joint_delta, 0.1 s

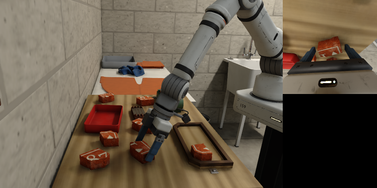R joints -4 48 98 -30 12 -137, 710 26 31, 41 -8 -91, 17 99 -1, 100. Torso joints 557. Base. Camera 1018 586 436, -44 -84 -32, -89 45 3

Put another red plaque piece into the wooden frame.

R499499501493502512468
